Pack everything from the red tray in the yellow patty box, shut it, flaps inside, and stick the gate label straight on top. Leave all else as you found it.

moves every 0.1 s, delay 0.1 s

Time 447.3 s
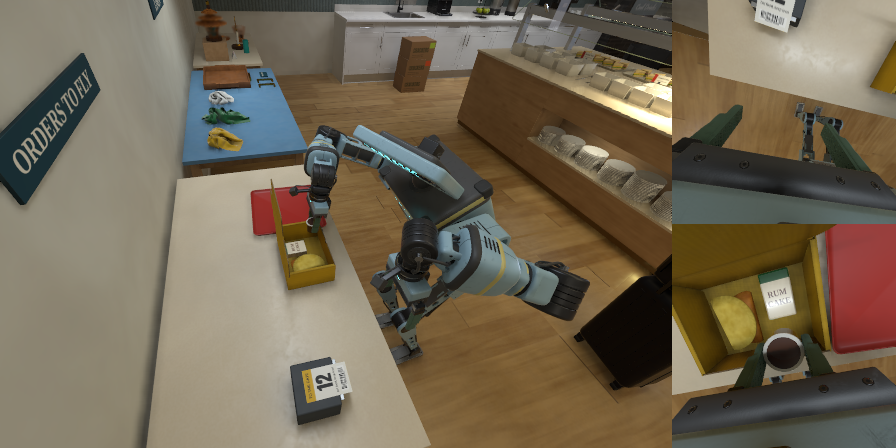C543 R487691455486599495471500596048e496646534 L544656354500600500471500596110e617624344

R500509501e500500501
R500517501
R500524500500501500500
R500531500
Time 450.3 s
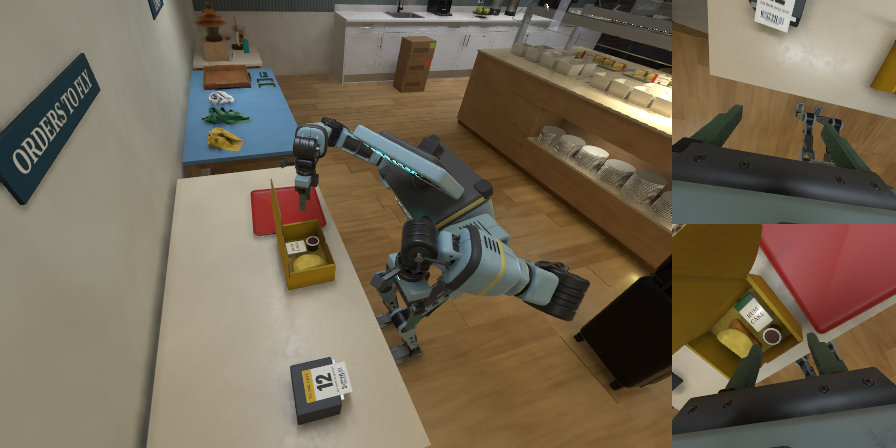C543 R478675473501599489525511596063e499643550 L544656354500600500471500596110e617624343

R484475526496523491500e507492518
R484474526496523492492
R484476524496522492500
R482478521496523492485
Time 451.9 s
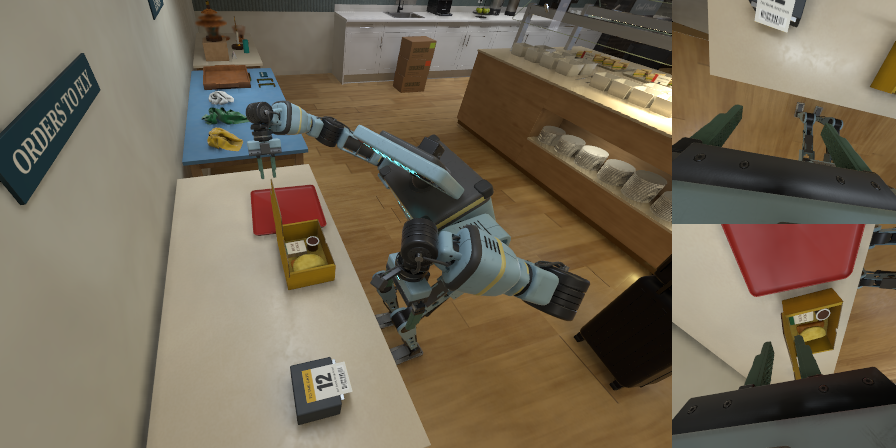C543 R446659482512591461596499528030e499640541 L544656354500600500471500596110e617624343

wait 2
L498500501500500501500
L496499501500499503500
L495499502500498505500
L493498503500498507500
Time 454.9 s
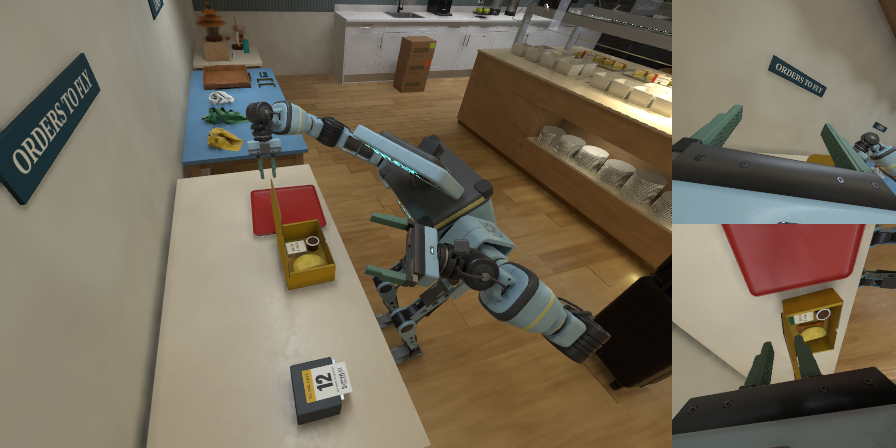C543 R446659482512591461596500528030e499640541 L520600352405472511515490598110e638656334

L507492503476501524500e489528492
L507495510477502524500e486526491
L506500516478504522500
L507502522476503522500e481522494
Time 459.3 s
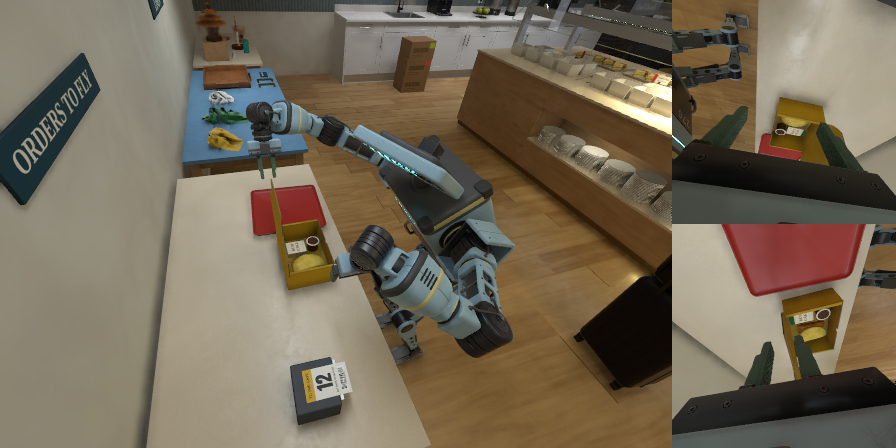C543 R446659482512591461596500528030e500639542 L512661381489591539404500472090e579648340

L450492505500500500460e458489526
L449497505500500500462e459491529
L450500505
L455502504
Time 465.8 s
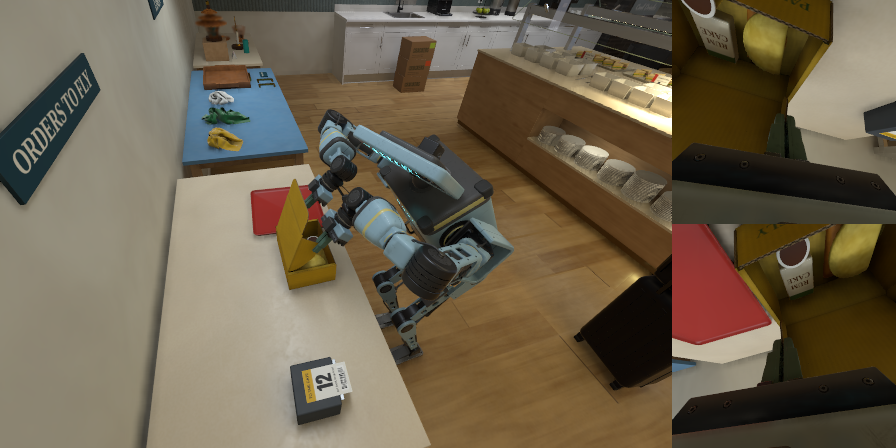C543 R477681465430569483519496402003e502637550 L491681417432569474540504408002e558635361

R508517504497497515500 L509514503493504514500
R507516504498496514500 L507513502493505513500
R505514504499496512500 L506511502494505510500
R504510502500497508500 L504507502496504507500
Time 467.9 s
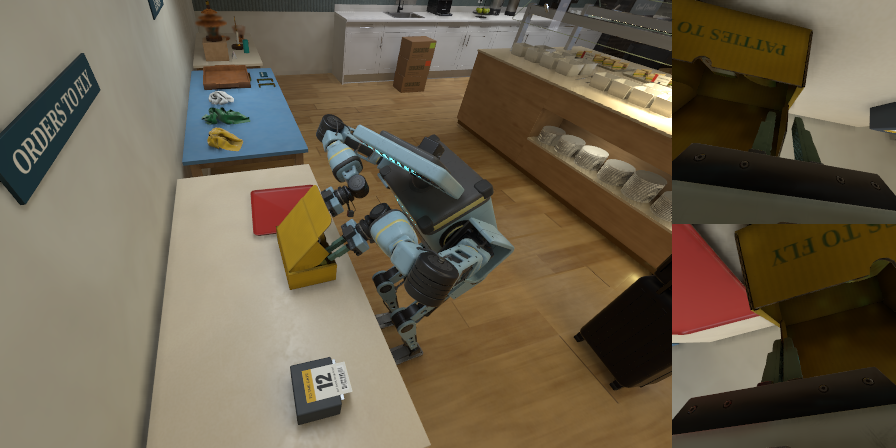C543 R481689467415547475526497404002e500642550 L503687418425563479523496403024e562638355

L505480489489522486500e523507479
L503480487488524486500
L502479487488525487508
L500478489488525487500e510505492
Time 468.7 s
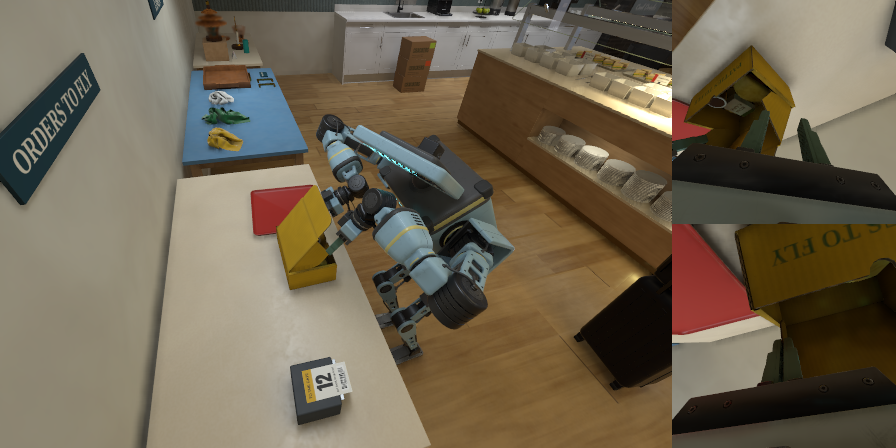C543 R481689467415547475526497404002e500642550 L502668410449586498448468421046e569638349

L476475499488525486505
L475475500488524487500
L476476502488523488500
L479481508490519490500
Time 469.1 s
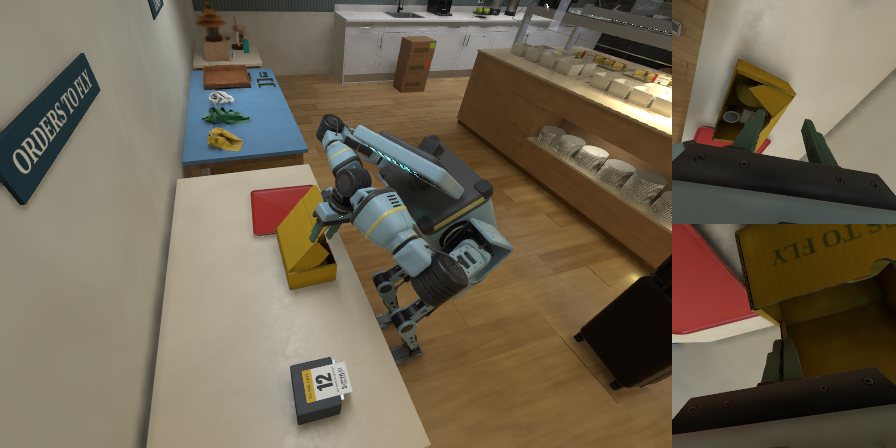C543 R481689467415547475526497404002e500642550 L492656410467594497418469452052e559632363

L482487516493514493500
L486494526496509496500
L490500533497504499500
L494504533
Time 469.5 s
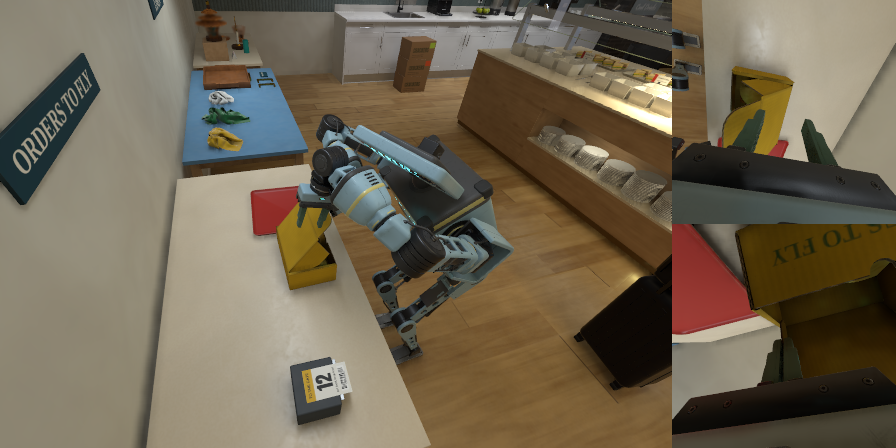C543 R481689467415547475526497404002e500642550 L486651420475597493408474472052e550629377

L497506529
L501508523500500503500
L505509518499501504500
L507509513499500505500
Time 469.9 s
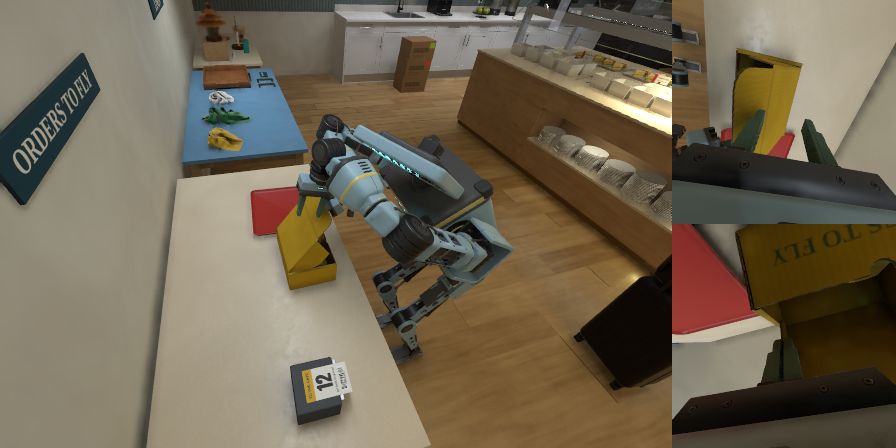C543 R481689467415547475527497404002e500642550 L486654432472596492408471473052e548629382

L507510509498500506500
L507513507498500507500
L506517505498500508500e506500490
L504519503498500509500
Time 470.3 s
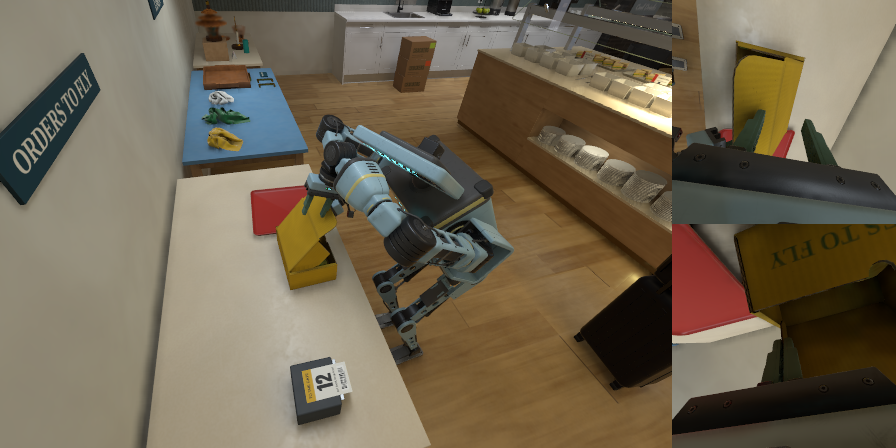C543 R481689467415547475526497404003e500643550 L489658435463592489412461473052e550628379

L500519501497500509500
L497519500497500507500
L496517499498500506500
L496512499499500505500
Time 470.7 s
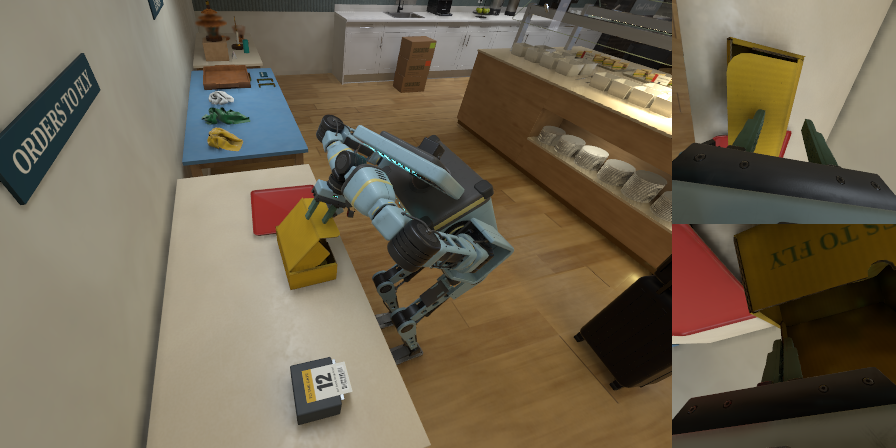C543 R481689467415547475526497404003e500643550 L490665435452587485417450475052e551630376

L497508500500500503500
L498506500
hold
hold
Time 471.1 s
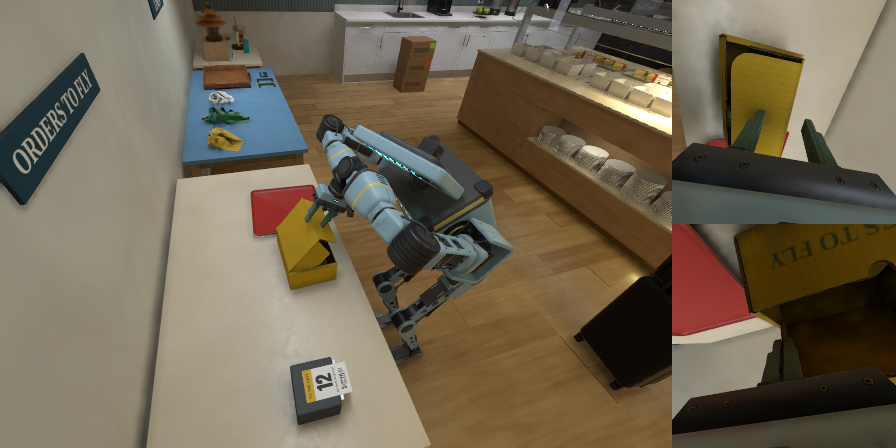C543 R481689467415547475527497404003e500643550 L489667435449585485419447476052e551630375

hold
R500499499501500500522
hold
hold
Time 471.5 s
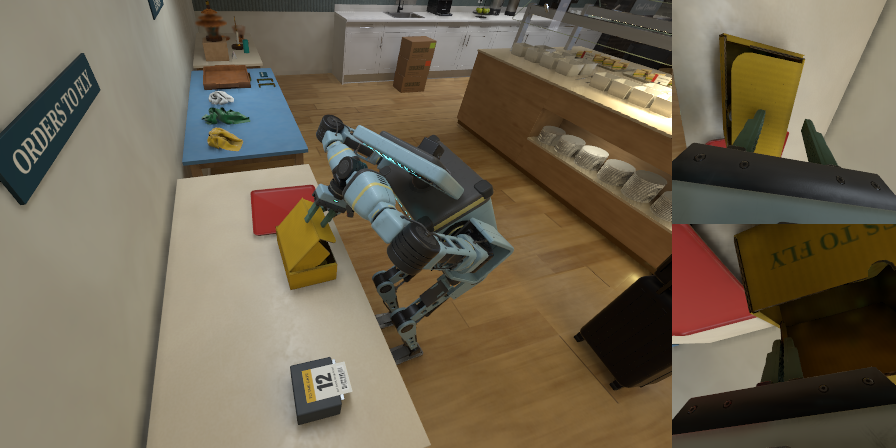C543 R481689467415547475527497404018e500643550 L489668435449585485419447476052e551630375

hold
R500501501
R502502502
R507504504501500498500e502496498
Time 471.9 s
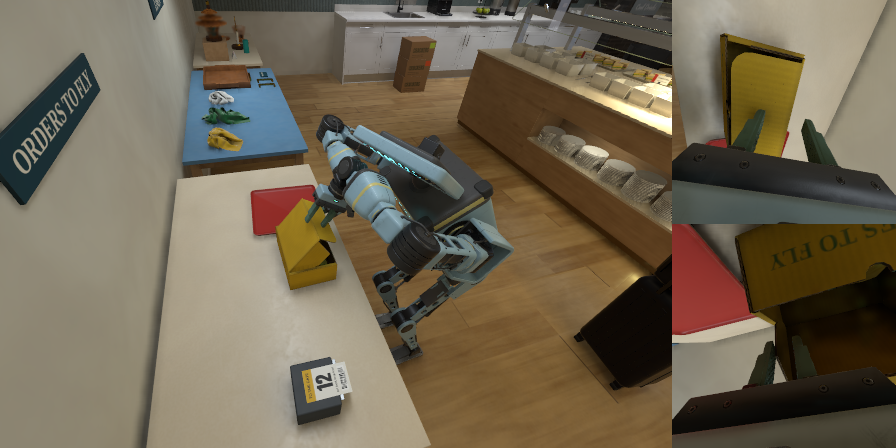C543 R481689467415547475527498404025e500643550 L489668435449585485419447476052e551630375

R513506505502500496500
R516506509502500494500 L498502499500500501500
R516507514502500491500
R510505519504500487500
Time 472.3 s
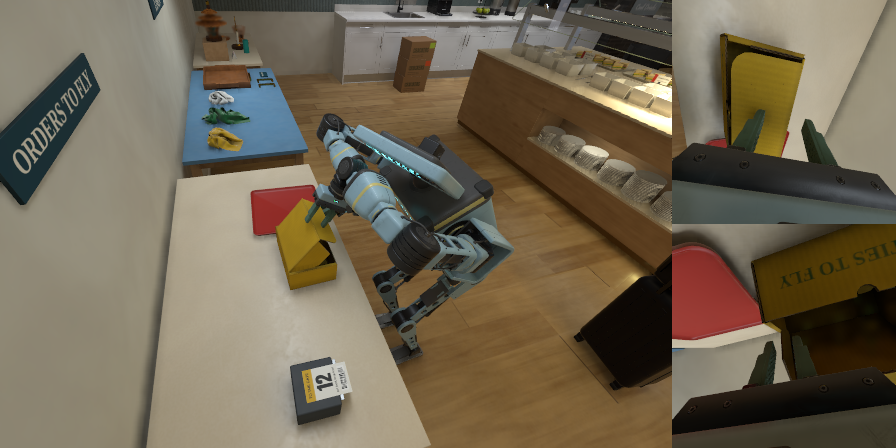C543 R488692471420555477526498404025e501642552 L489668435449585485419447476052e551630375

R503501525506500483500
R494497530507500480503
R487493532507500477500
R481489529506499476521e512514536
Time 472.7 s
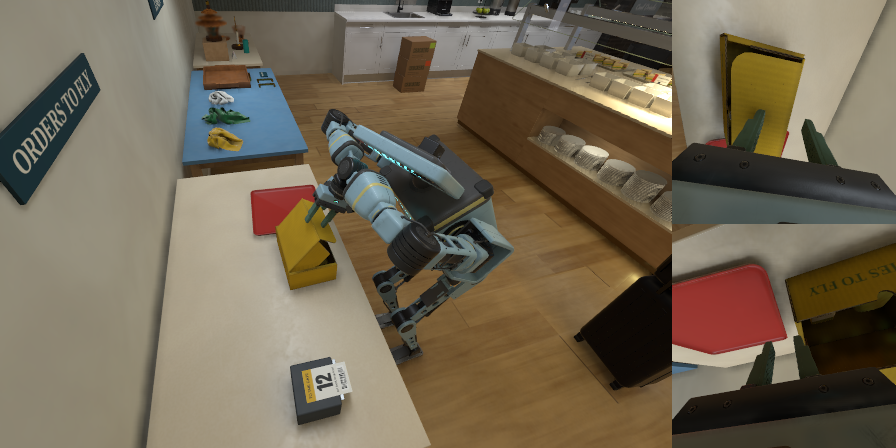C543 R487691484440578483526498403028e507643570 L489668435449585485419447476052e551630375

R475487522505498477500e507512522
R468487513503497479528
R463486503501497481500 L498503499
R459487495499497482526 L500504500
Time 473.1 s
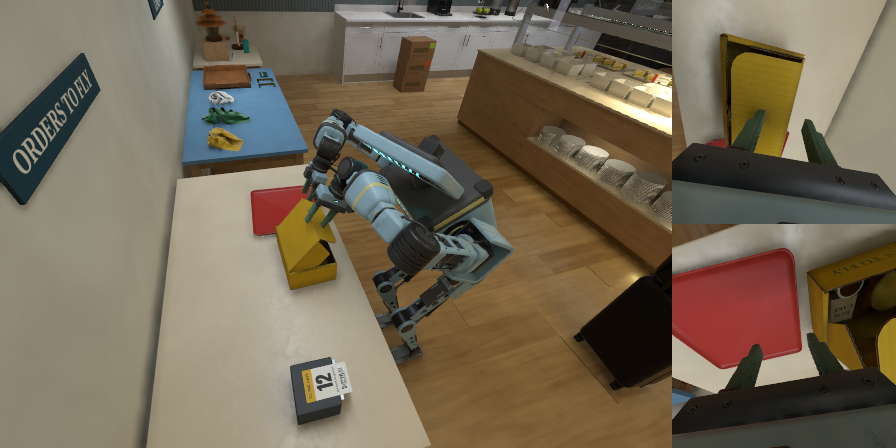C543 R474684491470594483528492404069e508647574 L489668435449585485419447476052e551630375

R457487489497496484500 L501506501500499500500
R457489485497496485500 L502507501
R461491481497497487500 L503508501500499500500
R467496473497498490500 L503508501
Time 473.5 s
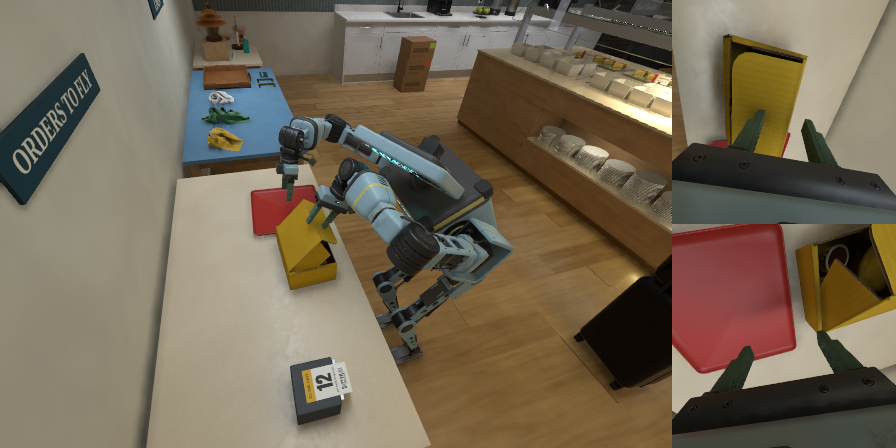C543 R456679485494597477530480407089e501647560 L491670436449585484419447475052e550631375

R475503464498499494500 L503507502500499500500
R484508457499500497500 L502506502
R491512452e495500451 L501505501
R495515450e498501452 L500504500
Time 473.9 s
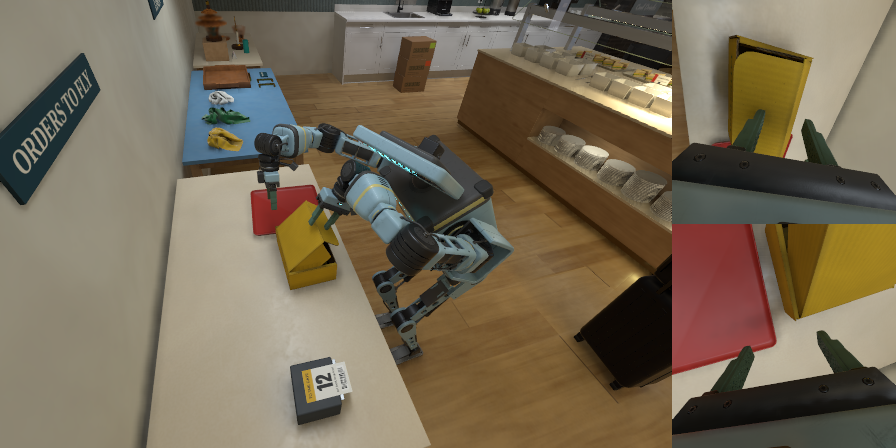C543 R448682467502597475530475408089e496648538 L492672437450585484419447474052e550631375

R499516451 L500503500500499501500
R503516454
R508516456
R510515460
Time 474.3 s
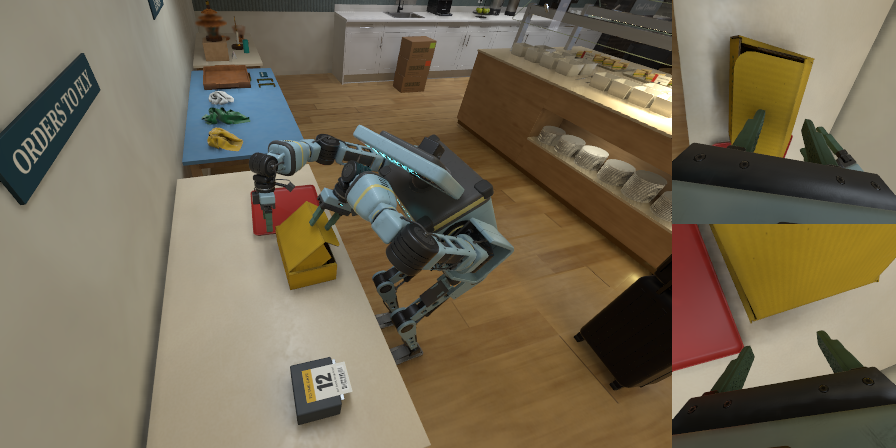C543 R449690447501597475530476408089e496651519 L493672437449585483420447474052e550631376

R509513466 L498501499501500500500
R508512473
R505508481 L498501499500500500500
R503504489
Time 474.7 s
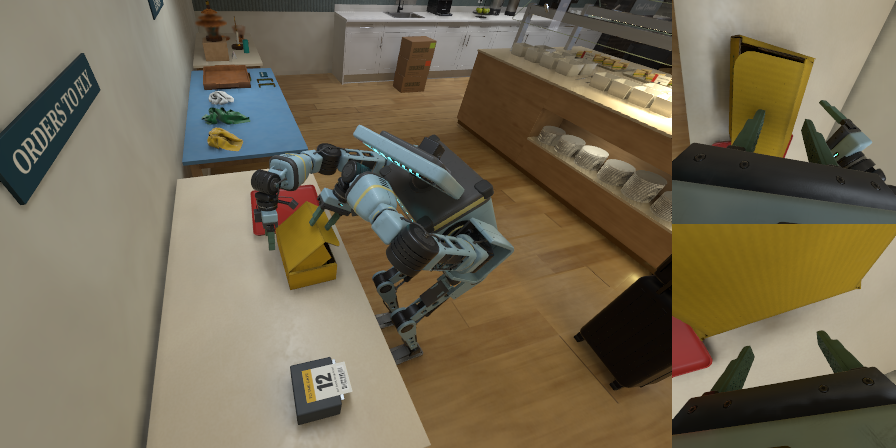C543 R452694434501597475530476408089e498653509 L493672437450585484419447474052e550631375

R501502496
hold
hold
hold
R501503501
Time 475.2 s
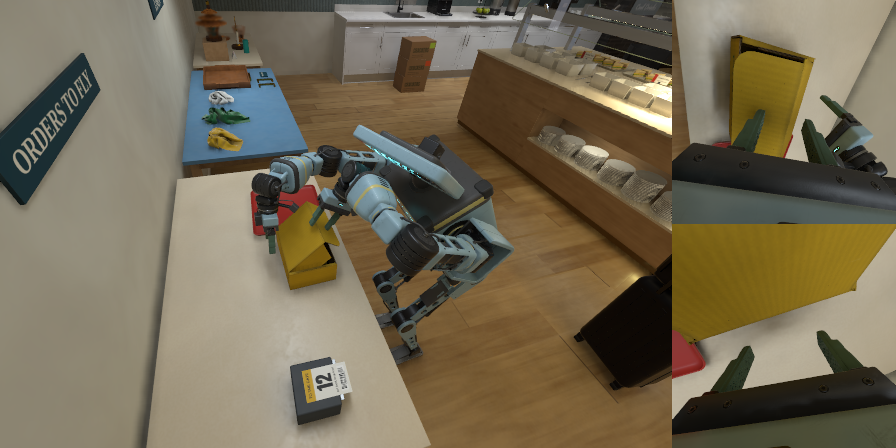C543 R452695433501597475530476408089e498653508 L493672437450585484419447474052e550631375

R503506501500499500500
R505511502
R507515502500498500500
R507516503 L498503500500500499500
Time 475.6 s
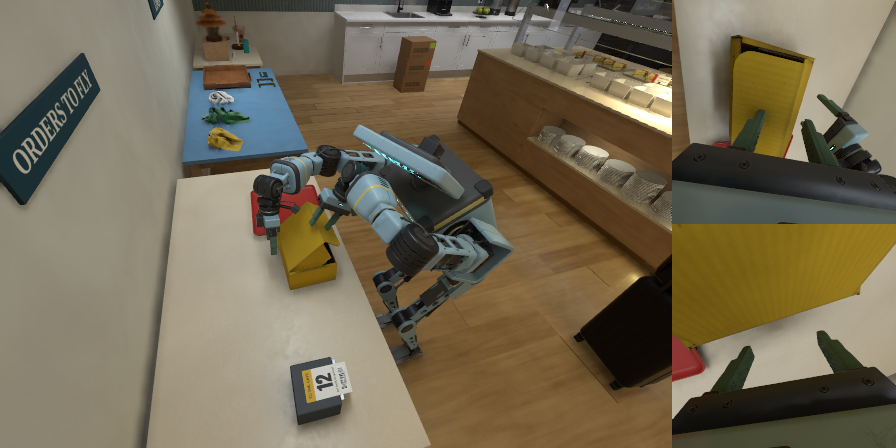C543 R454698434501597475531476408089e497655512 L493672437450585484419447474052e550631375

R508515502500499500500 L499506500501500497500
R507512502 L498510499502500495500
R505508502 L497512498503499492500
R502504501 L495514498504499489500
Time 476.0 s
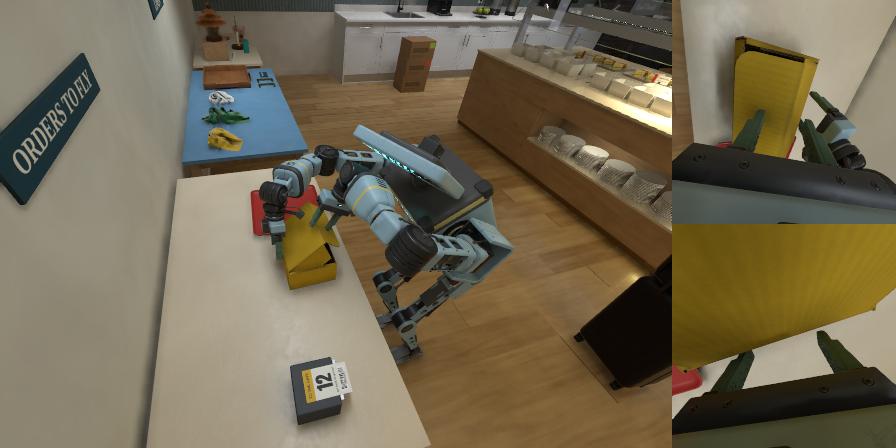C543 R457704435501597475532476409089e495657516 L493674437455588485416453473053e549633376

R502503501 L492514497505500487500
L491513496506500486500
L491511496506500485500
L492511497505500487500
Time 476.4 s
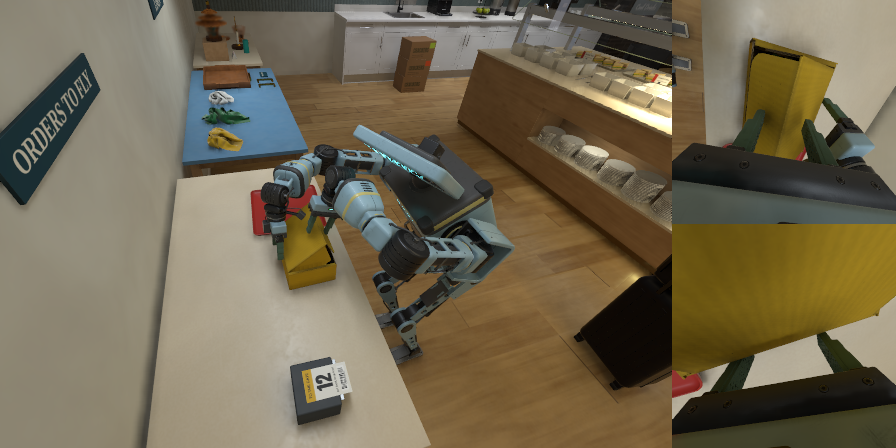C543 R458704435501597475533476409088e495657516 L490679436475596492408474470053e545639377

R501502500 L494512498504500490500
L497512499501500496500
L500513499499500503500
L502515500497500509500
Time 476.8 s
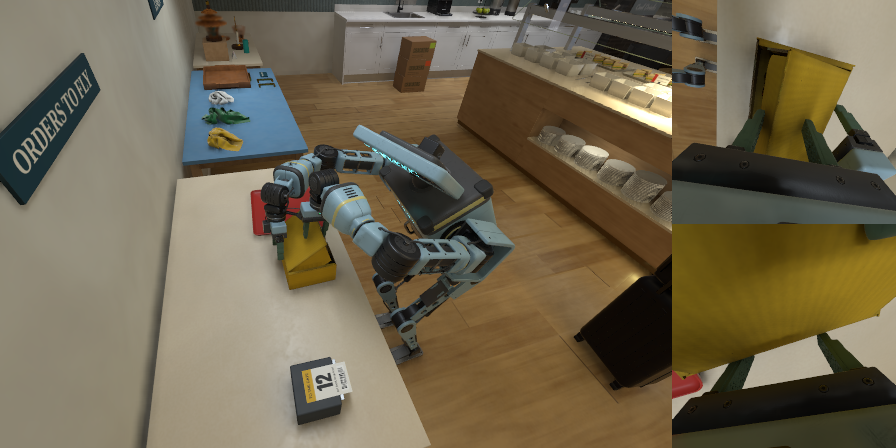C543 R458705435501597475533476409088e495657516 L489683436486599496406485469053e543642378

L503517500496499512500
L503516500495500513500e506497492
L503514501495500512507e505496495
L504510501496500510500
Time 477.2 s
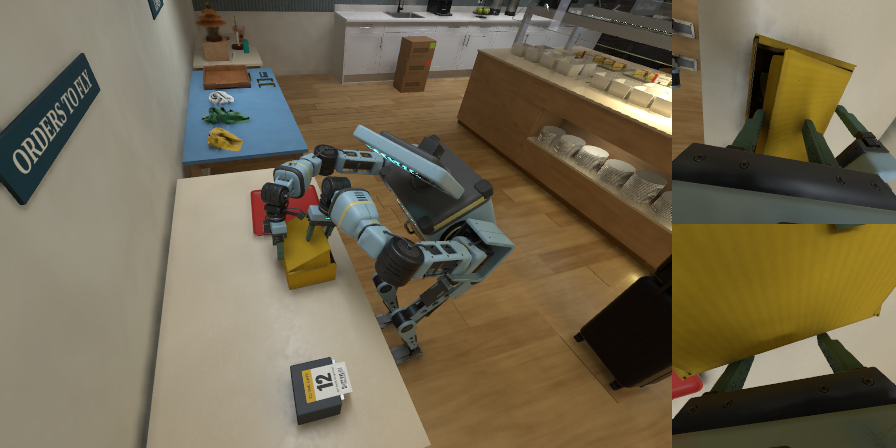C543 R458705435501597475532476409088e495658516 L491689436468594490410467471053e545641375

L505504502498500507500
L507497504499500502500
L510494508501500497500
L512493511502500494500
